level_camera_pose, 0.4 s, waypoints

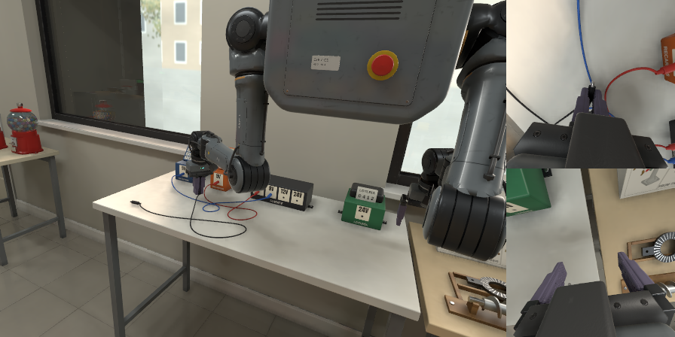R 516 369 731, 8 98 19, 91 0 -41, 94. L -187 433 1030, -5 100 7, 84 0 55, 11. Base. Camera 1284, 2 30 95, 100 -7 0
R629592433508598519591500459094 L453608507495600507584500555011 B500500500

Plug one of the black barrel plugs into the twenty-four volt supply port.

L490608506498600509598500518000
